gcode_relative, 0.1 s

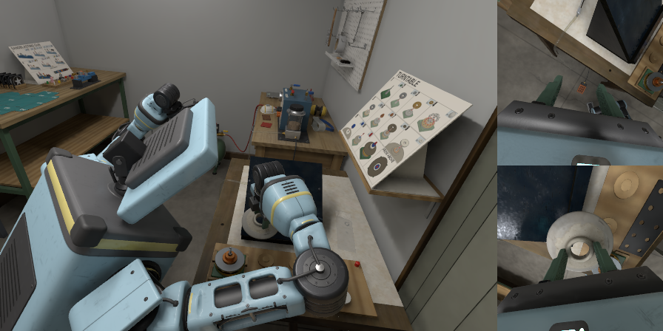R 512 -115 167, 17 18 -97, -25 -94 -22, 50. L 484 272 280, 38 -19 -91, -42 -91 1, 65. Base. Camera 26 -570 756, 58 64 -51, 77 -63 8

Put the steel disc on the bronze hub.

T1 G91 G1 X-23.5 Y-1.3 Z-1.9 A-2.1 B1.7 C-0.1 S39.9
